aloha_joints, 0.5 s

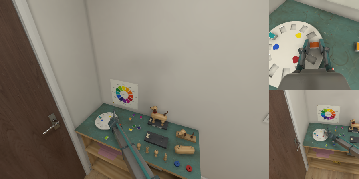R joints -49 76 204 207 143 26 44, 769 733 37, 72 42 -56, 50 -86 0, 30. Torso joints 680. Base. Camera 38 205 894, 79 34 -51, 39 -92 0
[-0.854, 1.332, 0.204, 0.207, 2.504, 0.462, 0.774, 0.31, 0.680, 0.000, 0.000, 0.000]

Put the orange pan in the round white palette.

[-0.854, 1.330, 0.204, 0.207, 2.502, 0.461, 0.776, 0.44, 0.680, 0.000, 0.000, 0.000]
